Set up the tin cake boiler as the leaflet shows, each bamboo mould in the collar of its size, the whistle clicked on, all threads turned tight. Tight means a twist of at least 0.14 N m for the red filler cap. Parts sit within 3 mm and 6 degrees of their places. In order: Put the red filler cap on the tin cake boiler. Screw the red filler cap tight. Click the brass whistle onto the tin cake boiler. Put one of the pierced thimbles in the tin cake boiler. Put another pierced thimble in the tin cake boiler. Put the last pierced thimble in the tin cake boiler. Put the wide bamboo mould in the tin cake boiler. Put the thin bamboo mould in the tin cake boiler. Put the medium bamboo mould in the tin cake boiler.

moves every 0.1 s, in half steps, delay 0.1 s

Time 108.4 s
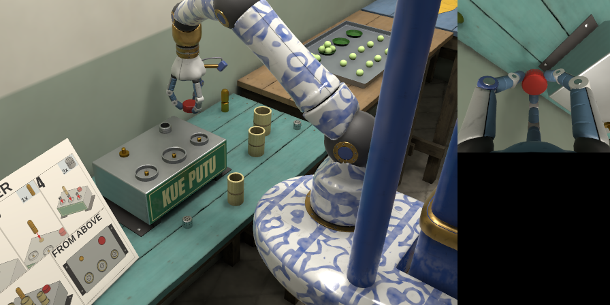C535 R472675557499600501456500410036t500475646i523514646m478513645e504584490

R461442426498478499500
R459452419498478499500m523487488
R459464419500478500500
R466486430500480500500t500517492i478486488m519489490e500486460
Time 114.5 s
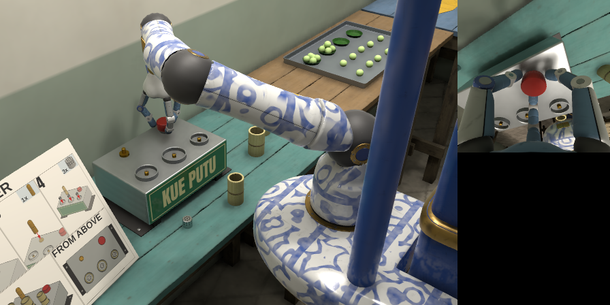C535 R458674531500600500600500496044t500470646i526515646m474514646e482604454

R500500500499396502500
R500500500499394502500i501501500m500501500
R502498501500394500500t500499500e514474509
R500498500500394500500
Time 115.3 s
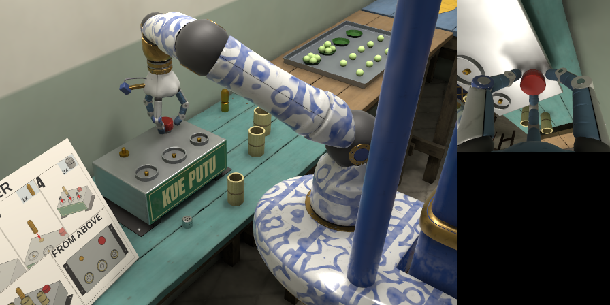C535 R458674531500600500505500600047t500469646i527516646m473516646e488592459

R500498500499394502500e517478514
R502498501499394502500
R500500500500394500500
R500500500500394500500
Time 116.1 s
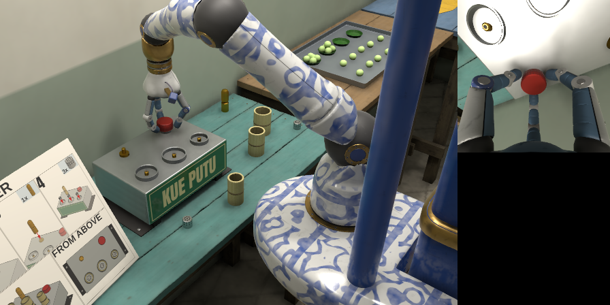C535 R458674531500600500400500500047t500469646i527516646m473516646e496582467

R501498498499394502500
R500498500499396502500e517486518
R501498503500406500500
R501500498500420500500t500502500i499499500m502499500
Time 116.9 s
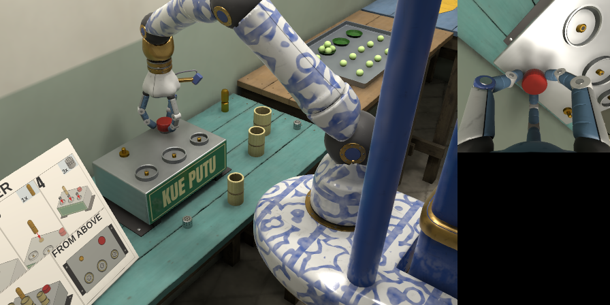C535 R458674531500600500469500405041t500472646i525515646m476514646e503577474

Rt500511496i485491494m515491493
Rt500519492i476485487m524486487
R500498500500504500500t500519491i475485486m524486486
R500498500500524500500i476486487
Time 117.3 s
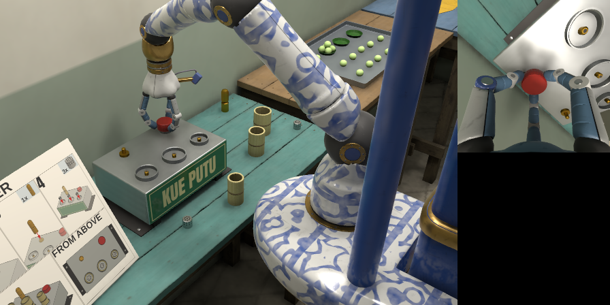C535 R458674531500600500472500404036t500474646i523513646m478513645e503577474

R500498500500548500500t500517493i477487488m522487488
R500498500500574500500t500517493m521486488e485510481
R500500500501594498500t500517492i476487487
R500500500501602498500
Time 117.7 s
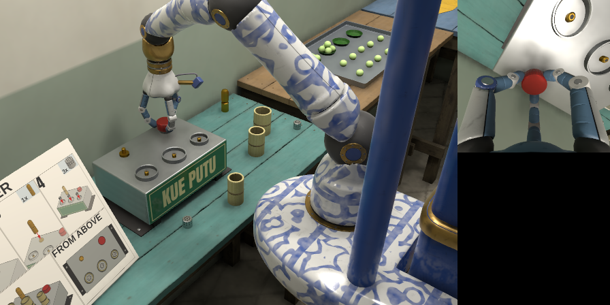C535 R458674531500600500441500419036t500474645i523513645m479513645e502578472

R500500500500604500500e480514477
R500500500500604500500
R500500500501604498500
R500500500500604500500e480520479
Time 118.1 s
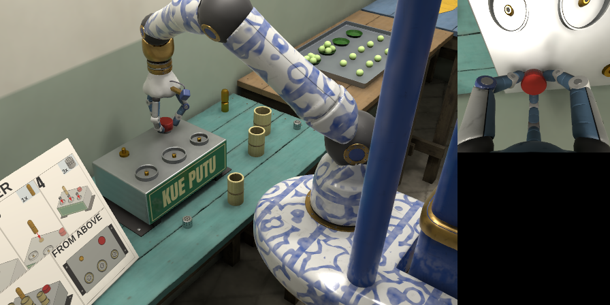C535 R458674531500600500401500484036t500474645i523513645m479513645e497582467

R500500500500604500500
R500500500498604499500
R500500500498604499500t500519492i476488488e478524482
R500500500501604498500
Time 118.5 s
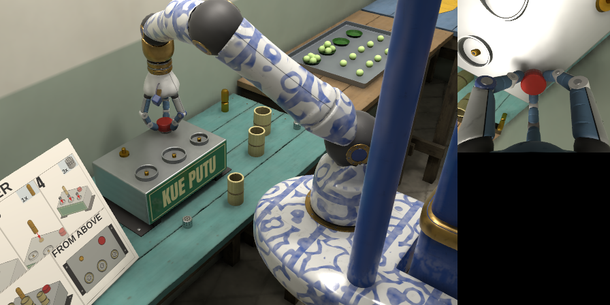C535 R458675531500600500419500559036t500473645i522512645m478512645e493586463

R500500500501602498500
R500500500500604500500i477488488m523486487e482526484
R500500500500604500500
R500502500500604500500
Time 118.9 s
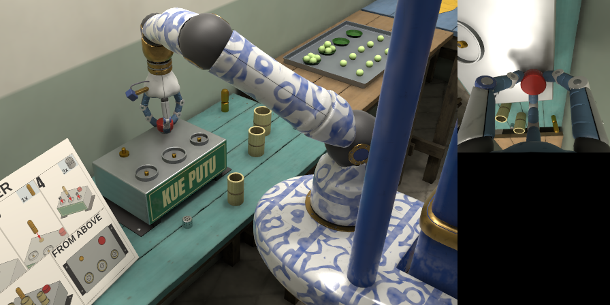C535 R458675531500600500485500599036t500474645i522513645m478512645e489591459

R500502500500604500500e481528488
R500500500501604498500
R499502502501604498500
R499502502500604500500e485528493
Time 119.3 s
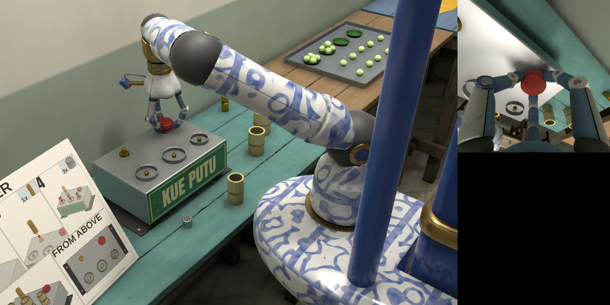C535 R458675531500600500560500580036t500474645i522513645m478512645e485597456

R499502502500604500500
R499502502500604500500i479487488m524487487e485528493
R500502500500600500500t500514494i484489492m519490491
R499502502501582498500t500505499i494496498m507496498
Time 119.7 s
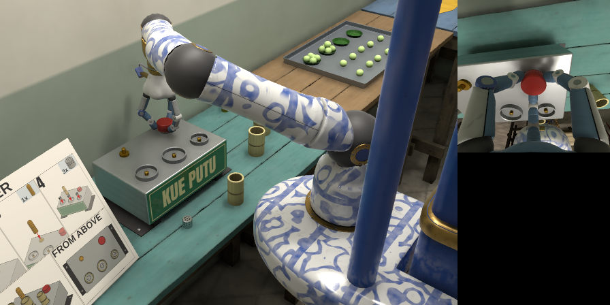C535 R458675531500600500599500514036t500474645i521513645m477512645e482602454

R499502502500558500500t500499500i500501500m499500500e492520499
R499502502500530500500t500498500i500501500m499500500
R502502501500510500500t500498500i501500500m499500500
Ri501500500
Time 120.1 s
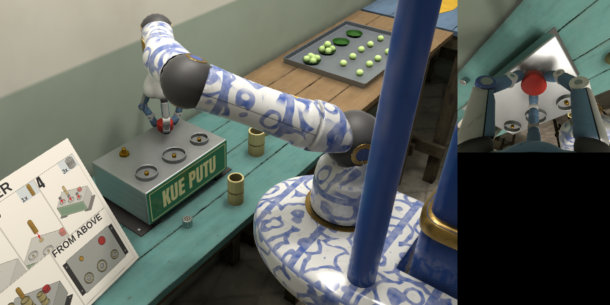C535 R458675531500600500595500470039t500472646i523515646m476514646e481606453

Rt500499500
R499500502500496500500
R499500502500476500500
R500500500500450500500t500501500m500499499
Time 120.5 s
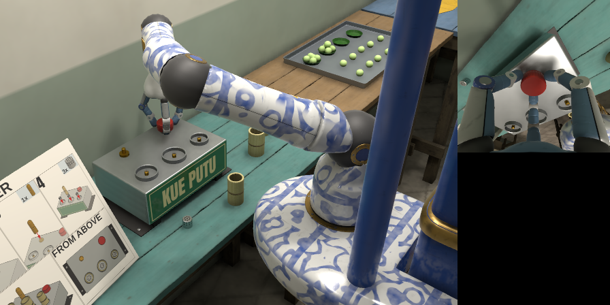C535 R458675531500600500595500470041t500471646i524515646m475514646e481606453

R500500500500422500500
R500500500500402500500e510478507
R500498500500394500500
R500498500499394502500m501500500e512476508
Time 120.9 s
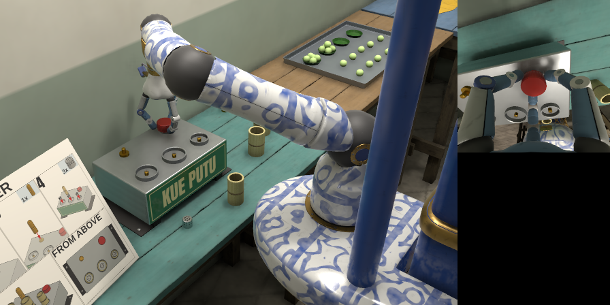C535 R458675531500600500597500524041t500472646i524515646m474513645e483602455

R502498501499392502500m502500500
R502498501500392500500
R500498500500392500500m501500500e515474511
R500500500499392502500
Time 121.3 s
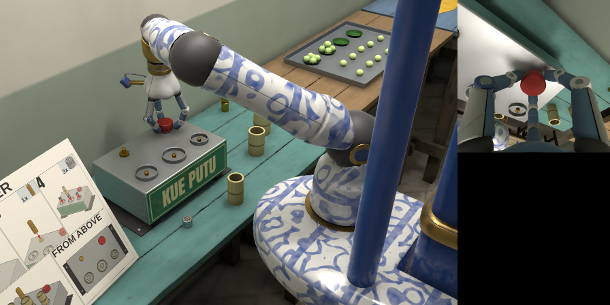C535 R458675531500600500550500587041t500471646i524515646m475513645e486596457

R500500500499392502500
R500498500500392500500e517476514
R500498500502392501500
R500498500499394502500t500500499e516478516
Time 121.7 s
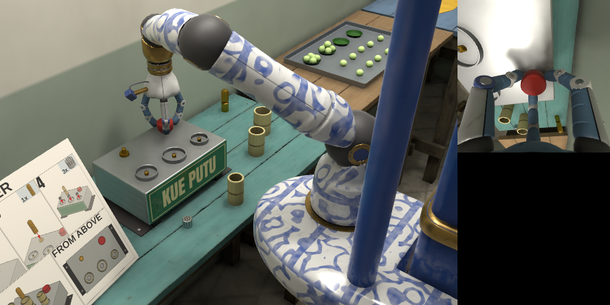C535 R458675531500600500470500595041t500471646i524515646m475513646e490590460

R500498500499394502500
R500500500500392500500
R500500500500392500500
R499498502500392500500e519482519
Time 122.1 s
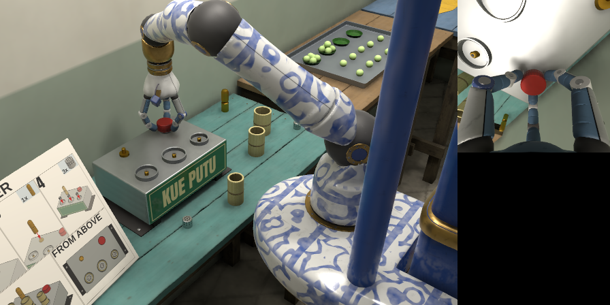C535 R458675531500600500410500544041t500471645i524515646m475513646e494585464

R500498500499392502500t500501500
R500498500499392502500
R500498500500394500500e517486518
R500500500502396501500
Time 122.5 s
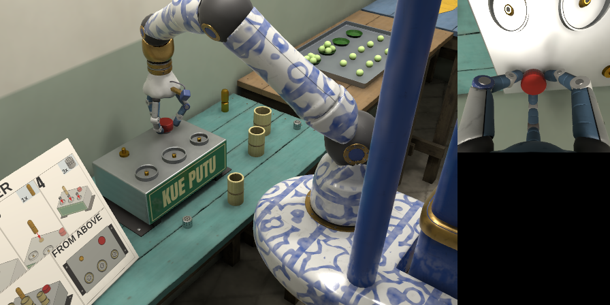C535 R458675531500600500407500464041t500471645i524515646m475513646e499581469

R500500500499406502500
R502498501499420502500t500497502i502500501m501501501e514492515
R500500500500440500500t500501500i496497499m504499499
R500500500500462500500t500510497i486491494m514493494
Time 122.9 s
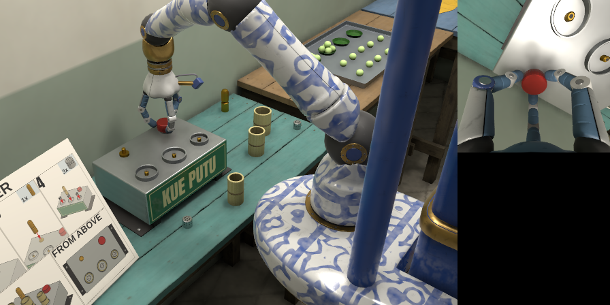C535 R458675531500600500453500412042t500471645i525515646m475513646e502578473

R500498500500482500500t500520492i475485487m524487487
R500498500500494500500t500519492i475484486m525486487
Rm524487487
hold
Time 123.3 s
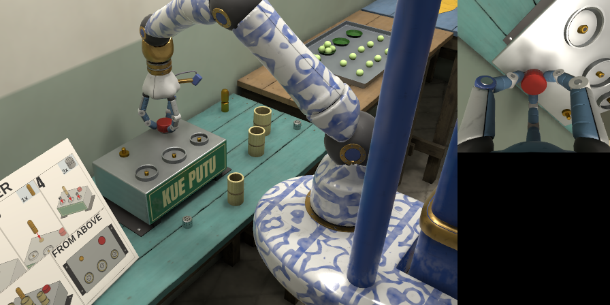C535 R458675531500600500470500405036t500474645i523514645m478512645e503578474

Ri475486487
Rm524488488
hold
R502496501
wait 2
R502496501500524500500
R502496501500550500500
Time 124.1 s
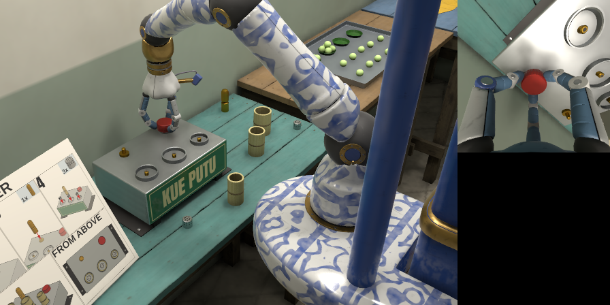C535 R458675531500600500470500405036t500474645i522514646m478511645e503578474

R500498500500574500500
R500498500501592498500i475486486m525488487e480512477
R500498500501602498500
R500498500501604498500
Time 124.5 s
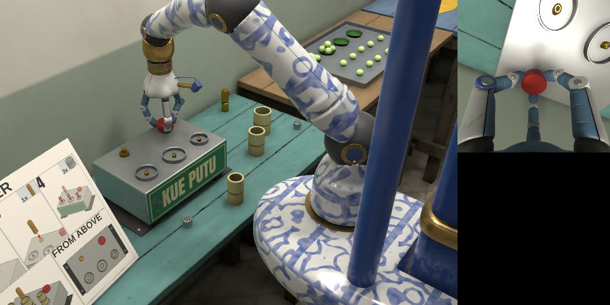C535 R458675531500600500426500433036t500474645i523513646m478512645e500579471

R502498501500604500500e480518477
R500498500500602500500
R500498500501602498500
R500498500499604497500e478522478
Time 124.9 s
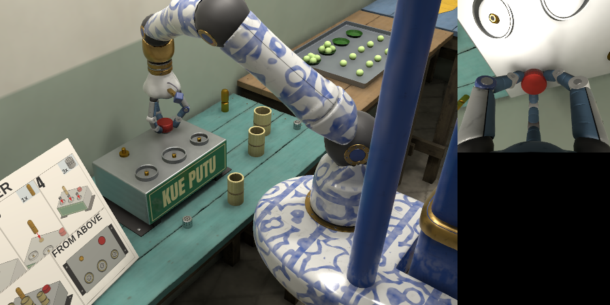C535 R458675531500600500400500505036t500474645i523513646m479512645e496583466

R500498500500604500500
R500498500500604500500i474488486m523488487
R500498500500604500500e480524483
R498500499501602498500
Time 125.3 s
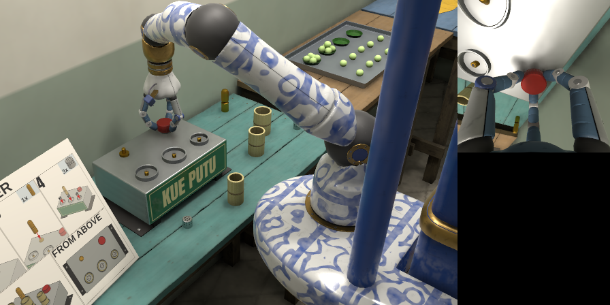C535 R458675531500600500433500575036t500474645i523513646m479512645e492587462

R498500499501602498500
R500500500500604500500e482526486
R499500502500604500500
R499500502500604500500
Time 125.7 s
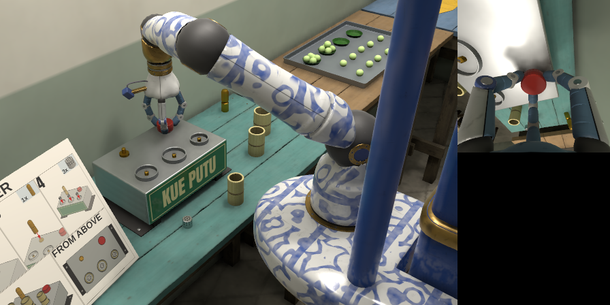C535 R458675531500600500505500600036t500474645i522513645m478511645e488593458

R499500502500604500500e485528489
R499500502500604500500i476488487m525489486
R499500502500602500500e484528491
R499500502500604500500
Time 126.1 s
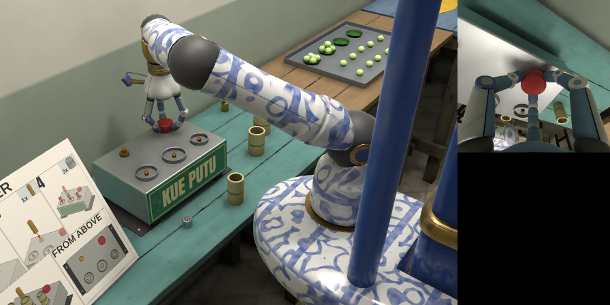C535 R458675531500600500574500567036t500474645i522514645m477512645e484599456

R499500502501604498500
R501500503501600498500t500513495i482490491m520491490e489528496
R501500503500580500500t500504499i493496498m507497498
R501500503500558500500t500499500i501500500m500500501
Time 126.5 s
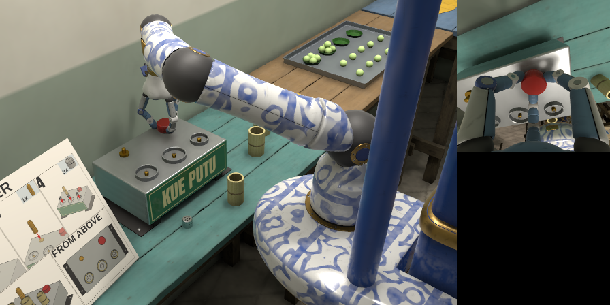C535 R458675531500600500600500496036t500474645i521514645m477512645e481604454

R501500503500532500500t500498500i501500500m499500500
Rt500498500i501501500m499500500
Rm500500499
hold
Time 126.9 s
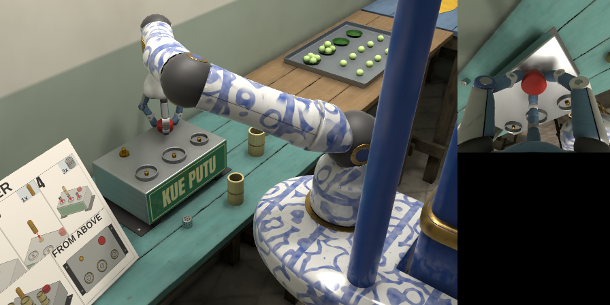C535 R458675531500600500595500469041t500472645i523515646m475513646e481606454

Rt500501500
hold
R500502500
hold
R502502501
Rm501499500
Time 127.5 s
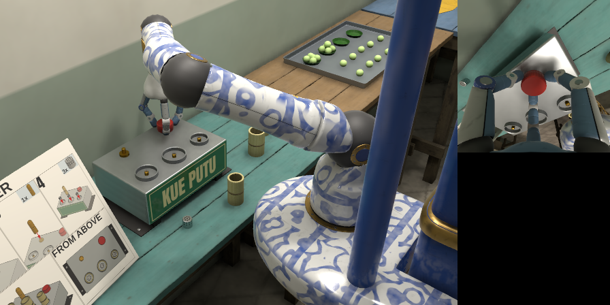C535 R458675531500600500595500469041t500472645i523516646m474513646e481606454

R500500500
Rm502499499
R500500500500488500500t500500499
R500500500500464500500e499498502
R500500500500436500500
R500500500500412500500
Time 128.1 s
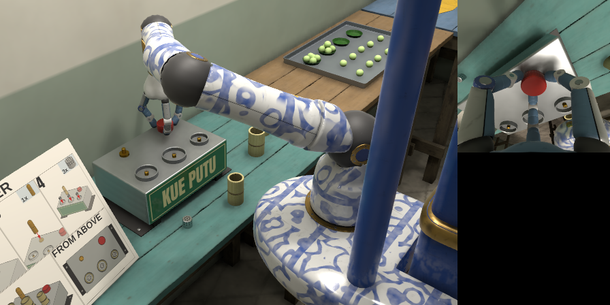C535 R458675531500600500598500481041t500472645i523516646m475513645e481605454

R502498501499398502500m502500500e512476508
R500498500499392502500
R500498500500392500500t500501500
R499498502500392500500t500501501e513474511
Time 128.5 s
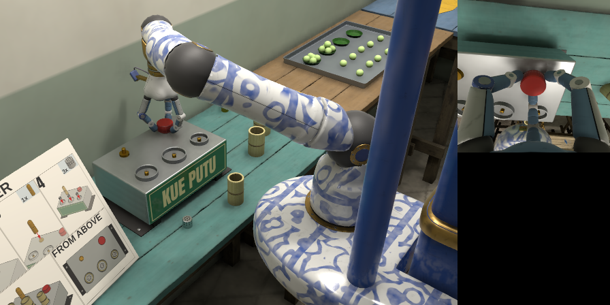C535 R458675531500600500586500552041t500472645i523516646m475513645e483600455

R499500502499392502500
R500500500499392502500e515474511
R500498500499392502500
R500498500500394500500t500501499
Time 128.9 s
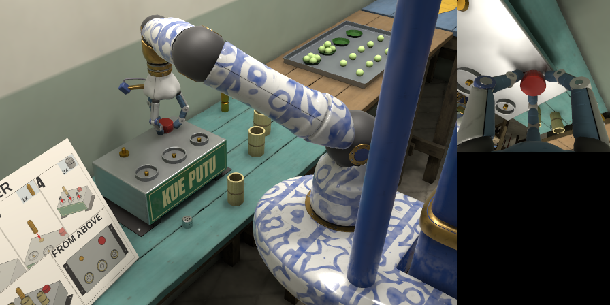C535 R458675531500600500521500598041t500472646i523516646m475513646e487594458

R500498500500394500500t500501499e517476514
R500498500499392502500
R500500500499392502500m501500500e518478516
R502500501502392501500
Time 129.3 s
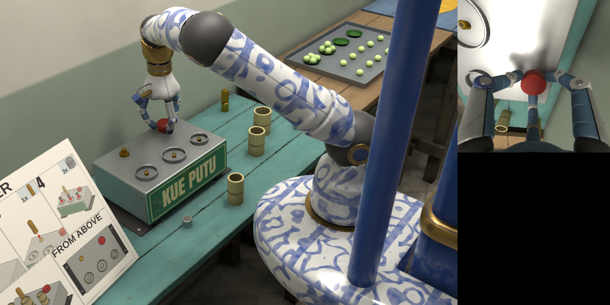C535 R458675531500600500443500582041t500472645i523516646m475513646e491589461

R500498500502392501500
R500498500500394500500t500502499e519480521
R500498500500394500500
R500500500499392502500i500499499e519484521
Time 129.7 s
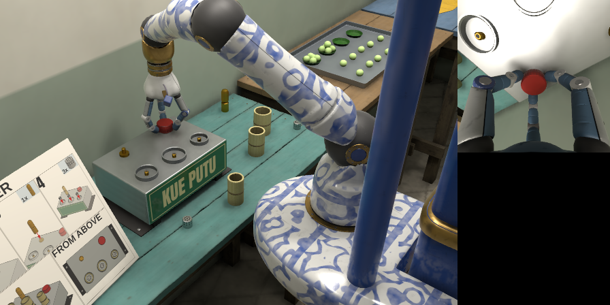C535 R458675531500600500401500515040t500472645i523516646m475513646e495584465

R500498500499392502500t500501500m500501500
R500498500500392500500
R500498500500392500500
R500500500500394500500i500499500e517488520
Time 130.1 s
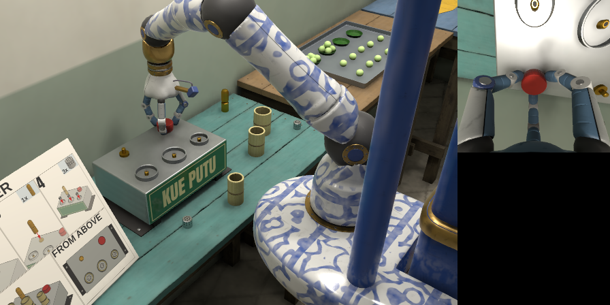C535 R458675531500600500422500438041t500472645i524516645m475513646e500580470

R500500500499400502500m500499500
R500498500499412502500
R500498500500430500500t500497502i503500502m503499501e510494509
R500500500500452500500i503500501m500502501
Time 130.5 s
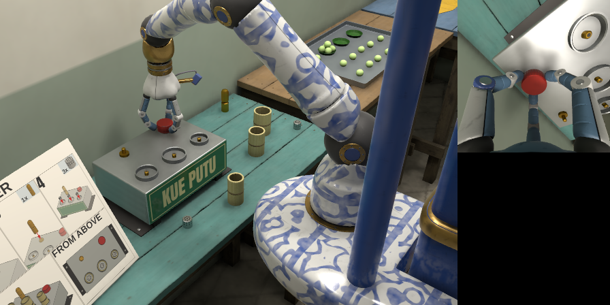C535 R458675531500600500485500401041t500473645i524516645m475513646e504577475

R500500500500472500500t500505499i492494497m510496497
Rt500517494i479487491m520489491
Rt500522491i473484486m527485485
hold
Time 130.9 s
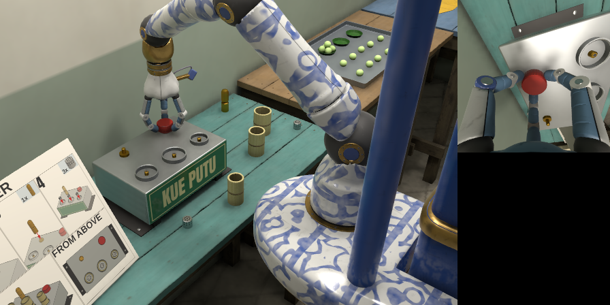C535 R458675531500600500510500400037t500474645i524513645m477512646e504577476

Ri475487487
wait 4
R500498500500522500500
R500498500500548500500
R500498500500574500500
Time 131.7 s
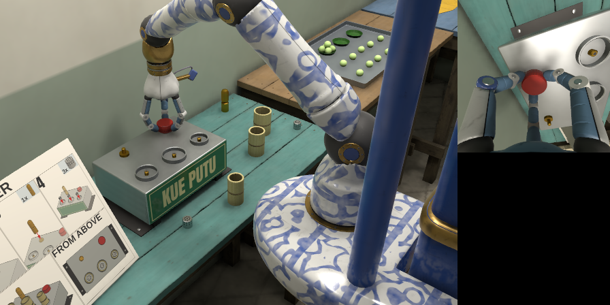C535 R458675531500600500503500400035t500475645i523513645m478512646e504577476

R500498500500592500500e482510477
R500498500501600498500
R500498500501602498500
R500500500500602500500e481514479
